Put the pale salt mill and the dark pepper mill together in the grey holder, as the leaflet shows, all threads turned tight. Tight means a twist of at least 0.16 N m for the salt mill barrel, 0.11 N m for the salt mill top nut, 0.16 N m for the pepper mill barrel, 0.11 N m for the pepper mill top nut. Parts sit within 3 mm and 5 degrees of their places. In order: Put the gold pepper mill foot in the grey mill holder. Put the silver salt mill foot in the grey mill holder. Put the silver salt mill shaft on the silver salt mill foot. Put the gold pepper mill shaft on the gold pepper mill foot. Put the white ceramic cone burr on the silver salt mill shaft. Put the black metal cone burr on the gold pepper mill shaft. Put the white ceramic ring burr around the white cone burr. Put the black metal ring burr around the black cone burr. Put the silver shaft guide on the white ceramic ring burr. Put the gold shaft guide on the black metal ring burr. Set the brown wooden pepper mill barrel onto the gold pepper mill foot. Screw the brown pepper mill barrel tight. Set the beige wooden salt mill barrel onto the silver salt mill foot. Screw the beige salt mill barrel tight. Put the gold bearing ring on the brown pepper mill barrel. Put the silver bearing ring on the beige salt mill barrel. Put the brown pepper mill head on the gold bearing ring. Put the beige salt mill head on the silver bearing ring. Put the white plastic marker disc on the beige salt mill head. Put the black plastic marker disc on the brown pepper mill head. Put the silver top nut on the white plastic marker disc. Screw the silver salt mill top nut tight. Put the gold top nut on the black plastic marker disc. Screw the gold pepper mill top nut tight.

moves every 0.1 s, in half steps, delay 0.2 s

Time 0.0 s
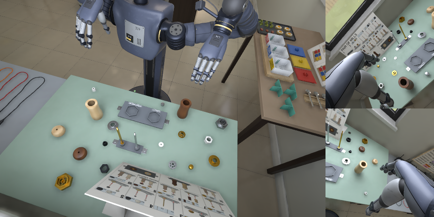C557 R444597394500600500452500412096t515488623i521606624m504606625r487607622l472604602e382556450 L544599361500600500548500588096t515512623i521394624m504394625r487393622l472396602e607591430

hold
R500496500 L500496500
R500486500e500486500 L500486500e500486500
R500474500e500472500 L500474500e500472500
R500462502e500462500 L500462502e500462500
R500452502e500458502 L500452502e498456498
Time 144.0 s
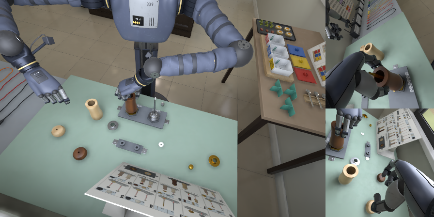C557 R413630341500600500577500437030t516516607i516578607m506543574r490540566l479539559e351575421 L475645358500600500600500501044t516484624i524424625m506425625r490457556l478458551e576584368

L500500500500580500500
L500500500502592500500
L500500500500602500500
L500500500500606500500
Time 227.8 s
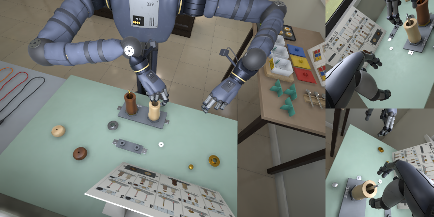C557 R504631350500600499583500445065t515507624i524586625m506586625r490541565l479539559e404596366 L563629343500600500576500565065t515494624i524413625m507413626r490460566l479461560e624572424

hold
hold
hold
hold
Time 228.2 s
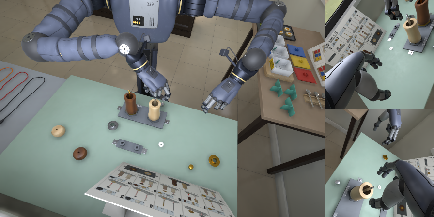C557 R504626350500600500591500459065t515507624i524586625m506586625r490541566l479539560e403591365 L563629343500600500576500565065t515494624i524413625m507413626r490460566l479461560e624572424

hold
R498502500
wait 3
Li500499500m500501499
Lt500504501i498494501m499512496
Lt500511500i495487500m498531482
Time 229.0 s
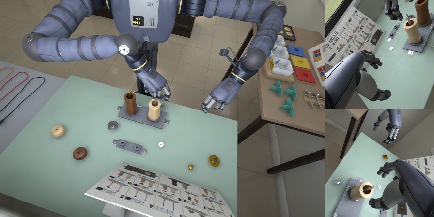C557 R504626350500600500591500459065t515507624i524586625m506586625r490541566l479539560e402592365 L563629343500600500576500565065t515494624i524413625m507413626r490460566l479461560e624572424

Lt500516499i494487500m499538464
Lt500514498i494488498m501530460
Li496493498m501514470
hold
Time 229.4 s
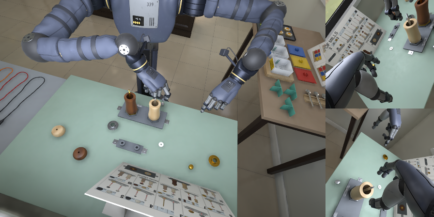C557 R504626350500600500591500459065t515507624i524586625m506586625r490541566l479539560e402592365 L563629343500600500576500565068t515507624i518399625m505449599r490460566l479461560e624572424

Lm500502493
Lm500500495
R490496500 L502500492500498500500t500488501i500508501
R472488498500502500500 L506502474t500484501i500511502
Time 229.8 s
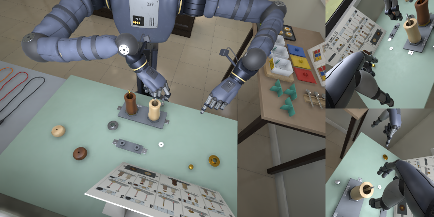C557 R504626350500600500591500459065t515507624i524586625m506586625r490541566l479539560e402592365 L563629343500600500576500565071t515512623i515394624m506457577r490460566l479461560e624572424

R448482493500506500500 L510512456500496500500t500486499i500512501
R426482491500506500500 L513524442500494500500t500490494i500513493
R410486491500506500500 L515538432500494500500t500490487i499512489
R400488491502508500500 L517548426500492500500t501490484i501512483e477502440
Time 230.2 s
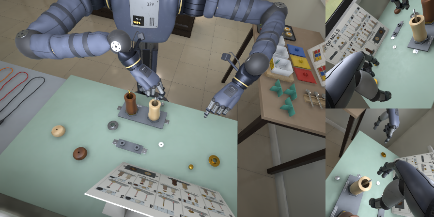C557 R496623349500600500590500457065t515507624i524586625m506586625r490541566l479539560e397591367 L565631336500600500574500567049t515496624i515407625m506457574r490460566l479461560e623572420

R396492489502510500500 L519556426500492500500t501493497i500504499l500500499e475508440
R394496489500508500500 L519560426498492500500t500500499i500501497l500500499e471516438
R394500491500508502500 L519564428498492500500t499499498i499501499l500500499
R394500491500508502500 L519568430498492498500t500494495i501507495m500500498r500500498l500500499
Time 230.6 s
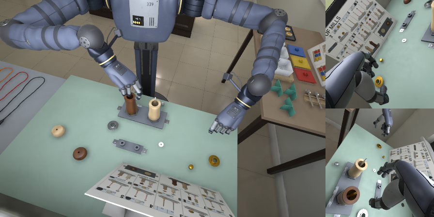C557 R475621347501600500587499451065t515507624i524586625m506586625r490541566l479539560e380589378 L569642321500600501571500571032t516485613i516420614m506457574r490460566l479461559e618573408

R394504489500508500500 L519568434498492498500t500489495i501511496m500500497r500500497l500500497
R394506489502508500500 L517566440498492500500t500502501i500499500m500500501r500500501l500500501
R394510489502510502500e451482575 L513560448498492500500t500500501i500500499m501500500r500499500l501500500
R396510489500510500500e457480576 L510552458t500506499i500494498m500500502r500500502l500500502
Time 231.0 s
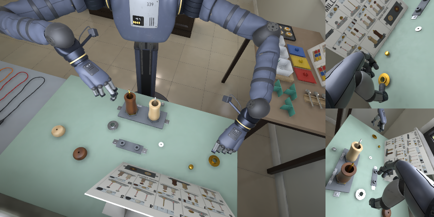C557 R452622345500600499584499446065t515507624i524586625m506586625r490541566l479539560e364587394 L573656306500600500567500574021t516479608i516428610m506456572r490460564l479461557e610580395

R398512491500508500500e463482574 L508544470498496500500i500497497l500500501
R400516493500508500500 L506534480500496500500
R412518491500508500500 L504522488
R426520493500506502500
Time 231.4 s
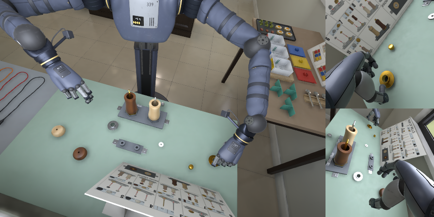C557 R430624342500600500581500441065t515507624i524586625m506586625r490541566l479539560e355584410 L575667298500600500564500577029t516484608i516422608m506457574r490460566l479461559e603588387

R442520493500504502500
R458518496500504500500 L500500500
R474514498
hold
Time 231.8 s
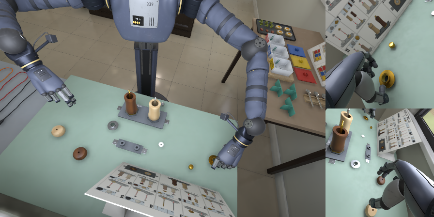C557 R415628341500600500578500438065t515507624i524586625m506586625r490541566l479539560e351582420 L575669297500600500563500577030t516484607i516421608m506457574r490460566l479461559e601591386

hold
hold
hold
hold
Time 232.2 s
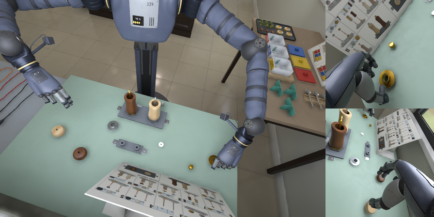C557 R413630341500600500578500437065t515507624i524586625m506586625r490541566l479539560e351581421 L575669297500600500563500577030t516484607i516421608m506457574r490460566l479461559e601591386

R502498500
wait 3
L502512500t501496499i501505500
L502524500
L500530502
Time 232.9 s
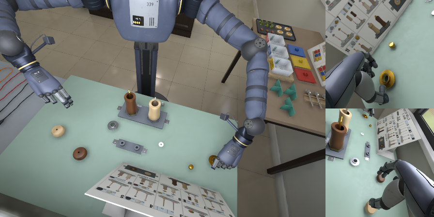C557 R413629341500600499578500437065t515507624i524586625m506586625r490541566l479539560e351581421 L575669297500600500563500577030t516484607i516421608m506457574r490460566l479461559e601591386

L500528500i500501500
L500524500t500495499i500504499m500500498r500500499l500500499
L500516500t499500500i500501500m501500500r500500501l501500500
L500508500t500497499i501505498m500500499r500500499l500500499
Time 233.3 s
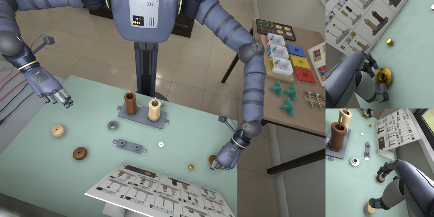C557 R413629341500600499578500437065t515507624i524586625m506586625r490541566l479539560e351581421 L575675297500600501563500577024t517481607i517426608m506457574r490460566l479461559e599594385

Lt500501500i500499500m500500501r500500501l500500501
L500502500i500502500
Li499498502
Lt500497501i500503502
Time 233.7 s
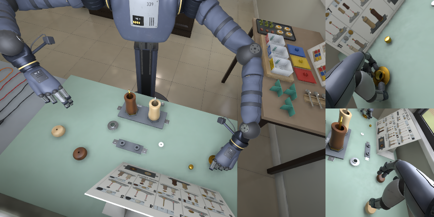C557 R413629341500600499578500437065t515507624i524586625m506586625r490541566l479539560e351581421 L575677297500600500563500577020t516478606i517429606m506457574r490460566l478461559e598596385

Lt500496500i500504501
Lt501496500
Lt501496500i501505500
Li501505500
Lt500502500
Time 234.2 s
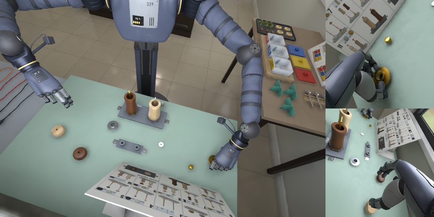C557 R413629341500600499578500437065t515507624i524586625m506586625r490541566l479539560e351581421 L575676297500600500563500577016t517475606i517433607m506457574r490460566l478461560e598596385

Lt500500499i500501499r500500499l501500499
Lt500496498i500503498m500500497r500500497l501500498
Lt500492498i500504498l501500497
Lt500494498m500500497r500500497
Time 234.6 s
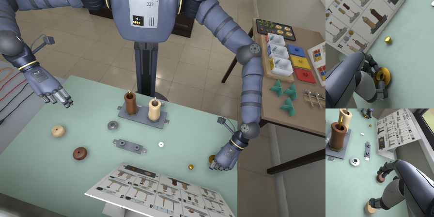C557 R413629341500600499578500437065t515507624i524586625m506586625r490541566l479539560e351581421 L575676297500600500563500577015t517476606i518436607m506457574r490460566l479461560e598596385

Lt501494498i501507498m500500497r500500497l501500497
Lm500500497r500500497
Lm500500497r500500497l500500498
L500500500m500500497r500500497l500500498
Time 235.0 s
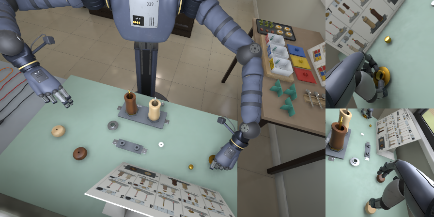C557 R413629341500600499578500437065t515507624i524586625m506586625r490541566l479539560e351581421 L575677297500600500563500577012t517473606i518435607m506456570r490460563l479461557e598596385

L498490502e506484502
L494478504t499496498i501506498m500500497r500499497l500499498
L480464512t499498499i501504499m500500497l500499498
R500498502 L462456522t499499499m500499498r499499499l500499499
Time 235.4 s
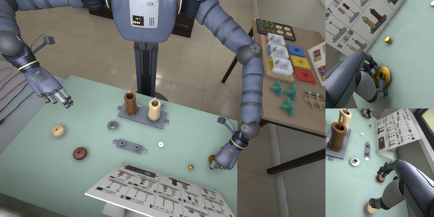C557 R413629341500600500578500437065t515507624i524586625m506586625r490541566l479539560e351581421 L575676297500600500563500577012t518473606i517435607m506456567r491460559l479461554e599595385

L448448531m500499500r499498500l500499500
L436444539500502500500t500498499
L430442543i501506498l500499500e518438512
L426442545500502500500t500496498m500500499r500499499l500499499e512438508
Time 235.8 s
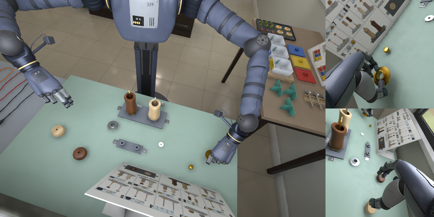C557 R413629341500600500578500437065t515507624i524586625m506586625r490541566l479539560e351581421 L568667301500600500563500577013t517473606i518434608m506456564r490459558l479460552e604587388

L424442547500502500500i501507497e504442504
L424444547502504500500t500495498i501507497m500500498r500499498e500446502
L424446547i501508497l500500499
L424448547
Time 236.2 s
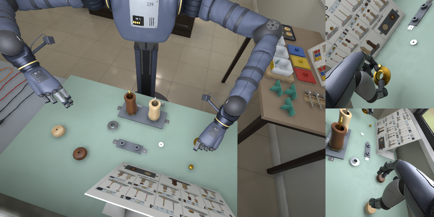C557 R413629341500600500578500437065t515507624i524586625m506586625r490541566l479539560e351581421 L552655311500600499565500576012t518473606i518435608m506455564r490458557l478458552e606574390

L422450547502502502500
L420450547
L419450549500502500500e482466488
L419452549500502500500e476466484
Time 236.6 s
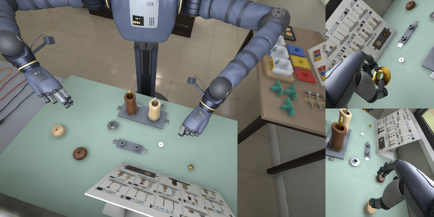C557 R413629341500600500578500437065t515507624i524586625m506586625r490541566l479539560e351581421 L536644321500600500566500575012t518473607i518435608m506455563r490457556l478458551e605565389

L419456549e470468480
L417458551502502500500
L417460551
L417464551500502500500
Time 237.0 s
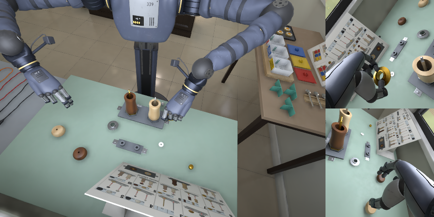C557 R413629341500600500578500437065t515507624i524586625m506586625r490541566l479539560e351581421 L518634331500600500567500574012t518473607i518435608m506455563r490457556l478458551e600558386

L415468551500502502500
L413472553e442476465
L415482551502502500500e434478463
L419492549500504500500e432486465
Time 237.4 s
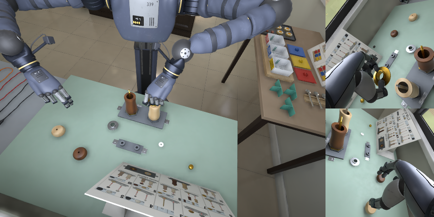C557 R413629341500600500578500437065t515507624i524586625m506586625r490541566l479539560e351581421 L500626342500600500568500573012t518473607i518435608m506455563r490457556l478458551e592553380

L432506543i501506497
L446514533t500498498i501504498
L462520524t499499499m500500501r500500501l501500501
L476520516m500500502r500501502
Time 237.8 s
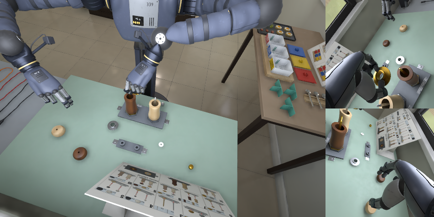C557 R413629341500600500578500437065t515507624i524586625m506586625r490541566l479539560e351582421 L483624352500600500569500572012t518473607i518435608m506455563r490457556l478458551e578550372

L488512508l501501502
Lm500500502
hold
hold
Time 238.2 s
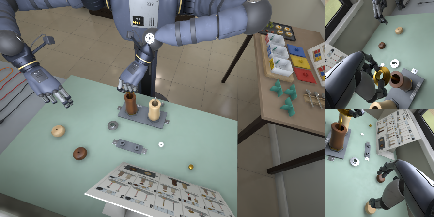C557 R413629341500600499578500437065t515507624i524586625m506586625r490541566l479539560e351581421 L477628356500600500569500572013t517473607i518435608m506455564r490458557l479459552e571553369

hold
L496504506
L490506512
L490510512502502500500
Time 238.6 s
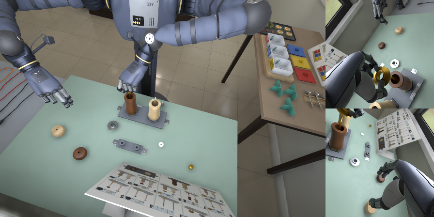C557 R413629341500600499578500437065t515507624i524586625m506586625r490541566l479539560e351581421 L477628356499600500569500572013t517473607i518435608m506455565r490458558l479459553e571553369

L494512506
L498518502
L500524502
L502528500
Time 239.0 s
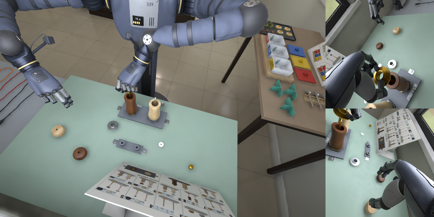C557 R413629341500600499578500437065t515507624i524586625m506586625r490541566l479539560e351581421 L475630358499600501570500571013t517473607i518435608m506455565r490458558l479459553e570554368

L502530500e496518494
L500528500e498518494
L500522500e496516496
L500520502e500514496
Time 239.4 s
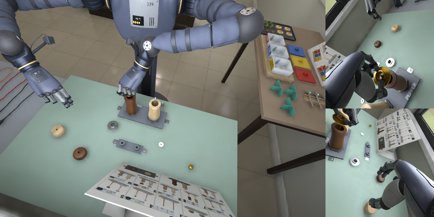C557 R413629341500600499578500437065t515507624i524586625m506586625r490541566l479539560e351581421 L476637358499600501570499571013t517473607i518435608m506455565r490458558l479459553e569559366

L500518500e500512496
L500516500e496512498
L500514502e498512498
L500510502e502508498
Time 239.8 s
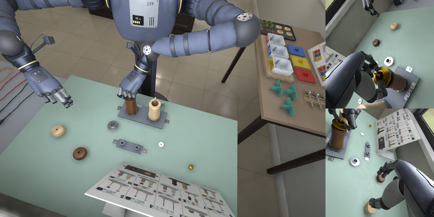C557 R413629341500600499578500437065t515507624i524586625m506586625r490541566l479539560e351581421 L476641357499600501570500571013t517473607i518435608m506455565r490458558l479459553e568562365

L500508500e500506498
L502508500e500506500
L502506500t501498499i500504499r500500501e500506500
L500504500e500504500
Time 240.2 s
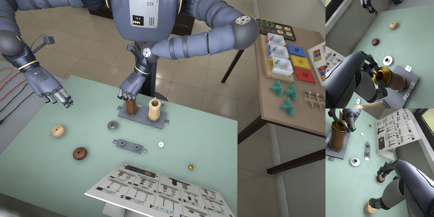C557 R413629341500600499578500437065t515507624i524586625m506586625r490541566l479539560e351581421 L476643358499600501570500571013t517473607i518435608m506455565r490458558l479459553e568564365

hold
hold
hold
Lt500499499i501503499
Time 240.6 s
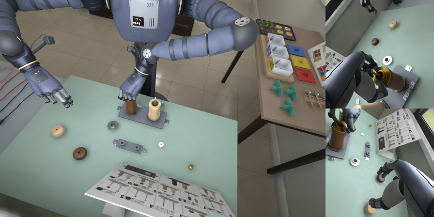C557 R413629341500600500578500437065t515507624i524586625m506586625r490541566l479539560e351582421 L476644358499600501570500571013t518473607i517435608m506455565r490458559l479459553e568565365

Li500501500
Lt500501500i500499500
Lt500502500i500498500
Lt499504500i499497500
Lt499505500i499496500
R500500500 Lt499507500i499491500m500501504r500501503l500501502
L500498500t499505500i499490499m500500506r500501505l500500503
L500490500t499502500i499491499m500501507l500501503
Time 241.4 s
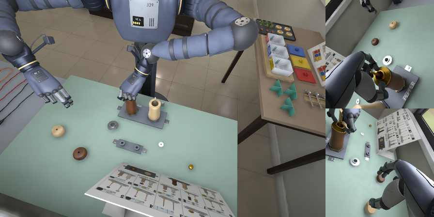C557 R413629341500600499578500437065t515507624i524586625m506586625r490541566l479539560e351582421 L476644358499600501570500571020t517478607i517431608m506455566r490458559l479459553e568565365

L500480500i499497499r500501504l500500503
L502468500i500502500m500500503r500500502
L502458500r500500502l500500502
L500450500m500500501e504460508
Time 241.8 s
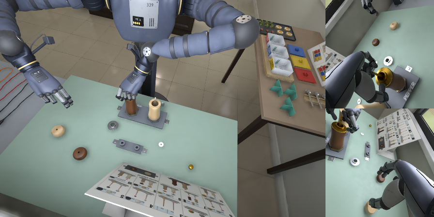C557 R413629341500600500578500437065t515507624i524586625m506586625r490541566l479539560e351582421 L476641358499600501570500572027t516481607i516422607m506457573r490460564l478460557e568563365

L500448500i500501500e504456510
L500454500l501500501e504464510
L502466500e506474510
L500478498e504484506
